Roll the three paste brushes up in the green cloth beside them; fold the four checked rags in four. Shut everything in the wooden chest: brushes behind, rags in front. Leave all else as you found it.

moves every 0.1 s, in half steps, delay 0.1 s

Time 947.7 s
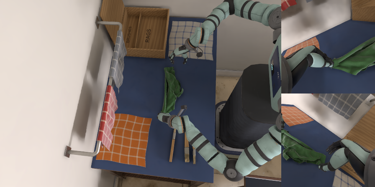C566 R523807425497597474401500513040t513513605i517566605m503565606e593780490 L502833361506591542599500487000t512464605i518461604m508455608e573789284

R511512456502506500500i500499500
R511516446502508500500t500509499i500495500m500497499
R511516444502508500500t500501500i500499500m500499500
R511518446504508499500t500507499i500495499m500497499
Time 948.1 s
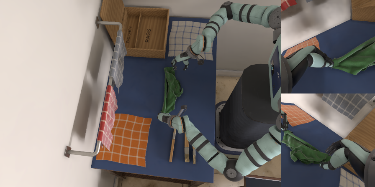C566 R525811415496597476402500518029t513519604i517561605m503561605e589785482 L502833361506591542599500488000t512464605i518461604m508455608e573789284

R511520448504508499500t500497500i500501500m500501500
R510520454502508502500
R509520463502508502500
R508524469502510500500
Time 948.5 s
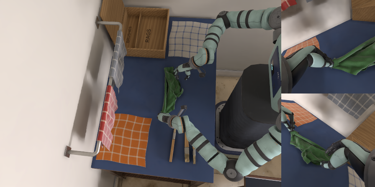C566 R527816404494598479403500524030t513518604i517561605m503561605e586790472 L502833360506591542599500487000t512464605i518461604m508455608e573789284

R506524471500510500500
R505524473500508500500
R505522477500506500500
R506516483500504500500
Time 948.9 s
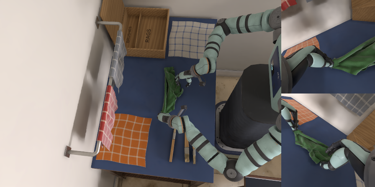C566 R527822398493598480405500531031t513517604i517561605m503562605e585794465 L502833360506591542599500488000t512464605i518461604m508455608e573789284

R505508489500504500500
R503502496
hold
hold
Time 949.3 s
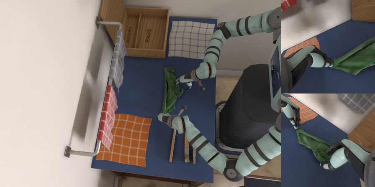C566 R528824396493598480406500533031t513517604i517561605m503562605e585795463 L502833360506591542599500487000t512464605i518461604m508455608e573789284

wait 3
R502500500t500501500i500499500
R502504500t500508499i500495499m500498499
R502506500t500502500i500499500m500499500
R502510498t501508499i500495500m500497500
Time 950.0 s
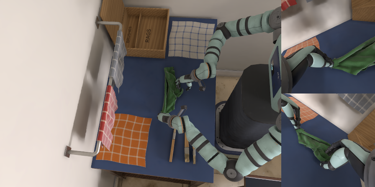C566 R528825396493598480406500533026t513521604i517559605m503561605e586795463 L502833360506591542599500487000t512464605i518461604m508455608e573789284

R499512496t500498501i500501501m500499501
R499514496t500503500i500498500m500499500
R502514498t500496501i500502500
R502514498
